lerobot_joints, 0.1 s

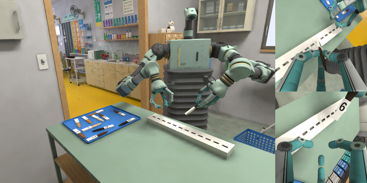R joints 29 43 -23 136 90 -118 108, 459 -207 139, 51 28 -81, 85 -32 43, 44, tips 0 -31 132, 25 15 132, -25 15 132. L joints 70 21 -65 85 126 -92 125, 508 -42 170, -18 -62 -76, -72 -45 53, 7, tips 0 11 146, 10 -6 145, -10 -6 146. Torso joints 434. Base. Camera 1304 -315 487, -96 -4 -29, -3 100 -3
{"right_j1.pos": 29.1, "right_j2.pos": 42.9, "right_j3.pos": -23.2, "right_j4.pos": 136.4, "right_j5.pos": 90.1, "right_j6.pos": -118.2, "right_j7.pos": 108.0, "right_grip.pos": 31, "right_thumb_x.pos": 0.0, "right_thumb_y.pos": -30.6, "right_thumb_z.pos": 132.3, "right_index_x.pos": 25.2, "right_index_y.pos": 15.3, "right_index_z.pos": 132.2, "right_middle_x.pos": -25.3, "right_middle_y.pos": 15.2, "right_middle_z.pos": 132.1, "left_j1.pos": 70.4, "left_j2.pos": 20.6, "left_j3.pos": -65.5, "left_j4.pos": 84.8, "left_j5.pos": 126.4, "left_j6.pos": -92.1, "left_j7.pos": 124.8, "left_grip.pos": 5, "left_thumb_x.pos": 0.0, "left_thumb_y.pos": 11.4, "left_thumb_z.pos": 146.3, "left_index_x.pos": 9.8, "left_index_y.pos": -5.9, "left_index_z.pos": 145.5, "left_middle_x.pos": -9.6, "left_middle_y.pos": -5.7, "left_middle_z.pos": 145.7, "t1.pos": 434.4, "forward.pos": 0.0, "left.pos": 0.0, "turn_left.pos": 0.0}

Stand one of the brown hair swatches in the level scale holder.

{"right_j1.pos": 22.3, "right_j2.pos": 53.9, "right_j3.pos": -15.6, "right_j4.pos": 134.5, "right_j5.pos": 97.2, "right_j6.pos": -114.6, "right_j7.pos": 106.8, "right_grip.pos": 31, "right_thumb_x.pos": 0.0, "right_thumb_y.pos": -31.0, "right_thumb_z.pos": 132.7, "right_index_x.pos": 24.8, "right_index_y.pos": 15.6, "right_index_z.pos": 132.0, "right_middle_x.pos": -25.6, "right_middle_y.pos": 15.2, "right_middle_z.pos": 132.1, "left_j1.pos": 75.5, "left_j2.pos": 16.7, "left_j3.pos": -68.1, "left_j4.pos": 82.2, "left_j5.pos": 123.2, "left_j6.pos": -100.4, "left_j7.pos": 116.0, "left_grip.pos": 0, "left_thumb_x.pos": 0.0, "left_thumb_y.pos": 3.7, "left_thumb_z.pos": 142.4, "left_index_x.pos": 4.0, "left_index_y.pos": 0.0, "left_index_z.pos": 141.6, "left_middle_x.pos": -3.3, "left_middle_y.pos": 0.0, "left_middle_z.pos": 141.8, "t1.pos": 435.0, "forward.pos": 0.1, "left.pos": 0.0, "turn_left.pos": 0.0}
